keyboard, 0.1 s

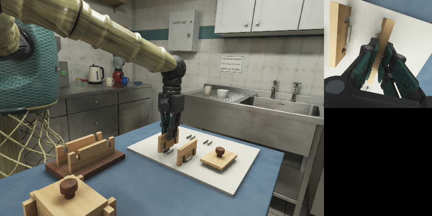R 39 262 648, 0 100 0, -79 0 61, 12. Base. Camera 349, 1 25 97, 100 -4 0

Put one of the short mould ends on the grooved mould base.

> a2 r17 s1 e3 x12
